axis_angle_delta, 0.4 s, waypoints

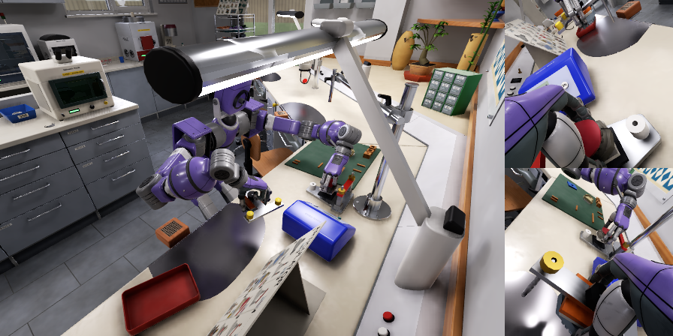R 486 -276 133, 4 -3 -100, 32 95 -1, 59, tips 15 10 124, 24 83 125, 6 86 125, -10 43 56. L 606 70 66, 0 0 -100, -3 100 0, 53, tips 15 -13 124, 24 -78 125, 6 -84 125, -10 -40 61. Base. Camera 889 -763 690, -54 64 -54, 78 63 -2

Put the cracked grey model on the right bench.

right position: 0.0 0.0 0.2; gripper: 4.4; thumb: 0.4 3.8 -0.9; index: -0.3 -2.0 -0.3; middle: 0.1 -1.9 -0.3; ring: 0.0 0.0 0.0
left position: -4.5 -3.3 1.6; rotation: 0.02 0.02 1.00 16.9; gripper: 3.8; thumb: 0.2 -2.9 -0.6; index: -0.1 1.5 -0.2; middle: -0.1 1.5 -0.3; ring: 0.0 -0.1 -0.4
base: 0.0 0.0 0.0
